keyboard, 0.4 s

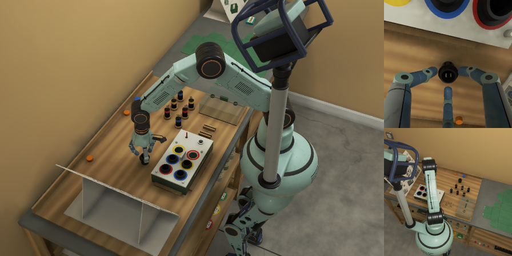R -180 1384 1161, 0 100 -1, -69 -1 -72, 46, tips 0 -31 146, 27 15 146, -26 15 146. Base. Camera 2313, 1 72 69, 100 -2 0

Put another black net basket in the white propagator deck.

> f5 x7 thumb 0 4 1 index -3 -1 1 middle 3 -2 1
